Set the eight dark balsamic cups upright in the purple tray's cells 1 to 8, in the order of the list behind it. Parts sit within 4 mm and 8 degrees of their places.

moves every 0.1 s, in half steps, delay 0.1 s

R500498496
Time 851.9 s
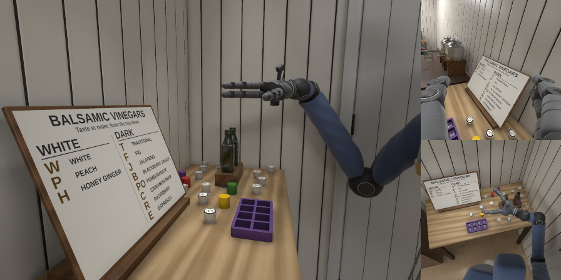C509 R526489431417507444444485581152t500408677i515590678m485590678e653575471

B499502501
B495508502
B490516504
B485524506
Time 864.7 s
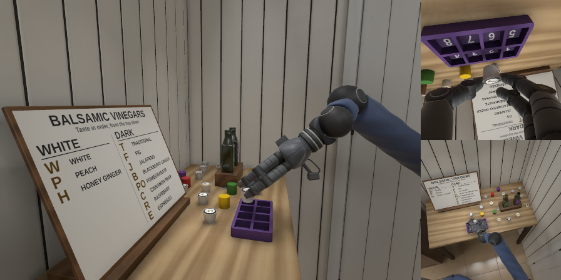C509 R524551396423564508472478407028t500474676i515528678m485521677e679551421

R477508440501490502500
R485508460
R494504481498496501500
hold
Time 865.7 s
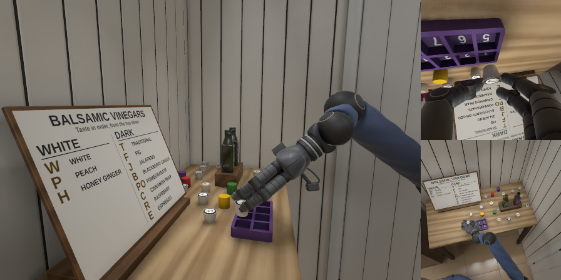C509 R519553384423563503478477405028t500474676i515528678m485521677e672556417

hold
hold
R501518497
R501538497
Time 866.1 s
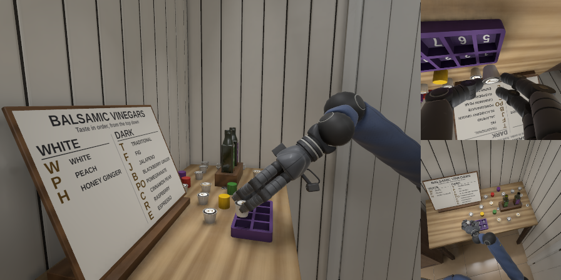C509 R520554384423563502478477405027t500474676i515528678m485521677e672556416

R501540497
R501534497
R501520497
hold
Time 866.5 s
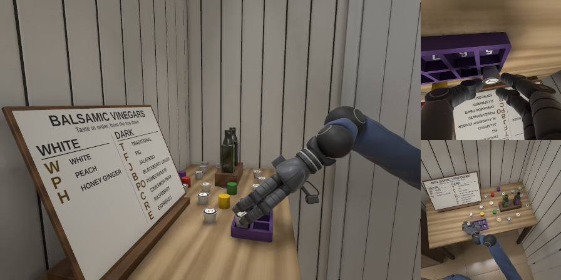C509 R520562385423564502478477405027t500474676i515528678m485521677e678562411

hold
Ri500493498
R500494496t500501500i500498500
Rt500499500i500501500m500501500
R499494498t500498500i500502500m500502500
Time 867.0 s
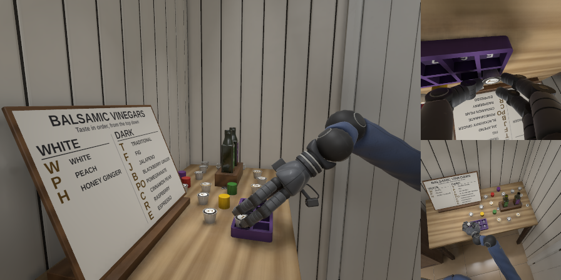C509 R520563384423563503478477405028t500474676i515528678m485521677e678562410

Rt500497500i500503500m500504500
Rt500497500
Rm500505500
Rt500498500i500499500m500505501
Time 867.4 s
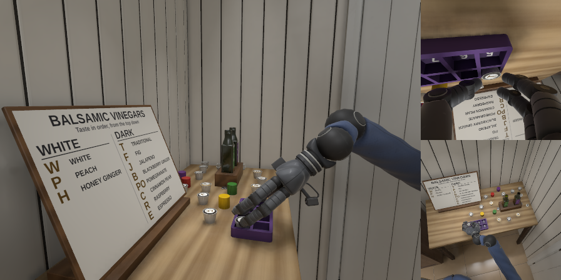C509 R520562385423563503478477405034t500471676i515531678m485523677e678562410

R499494498t500496500i500502500m500508501
R494476506502500499500t500494500i500504499m500509501
R487458518501500497500i500505500
R471458547502500495500i500503500e454464541
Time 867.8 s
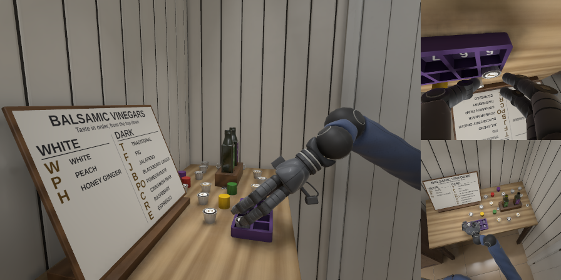C509 R519560385423563503478477405042t500467676i515532678m485531678e676561412

R457472576502500495500t500498500e454466536
R449484587502500495500e458468532
R450492588503500494500e461470528
R450494588503500494500e460472524
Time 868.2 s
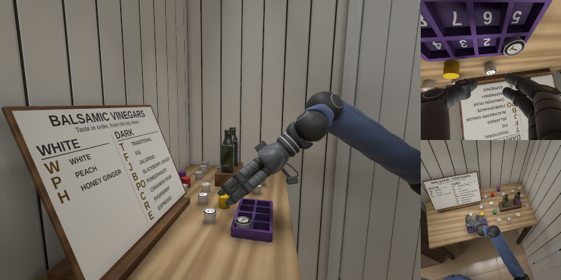C509 R511555400425566503477479405049t500463676i515535678m485535678e666553420

R451498586503500494500e460476519
R454502579502500495500
R460506569502502495500
R472506549
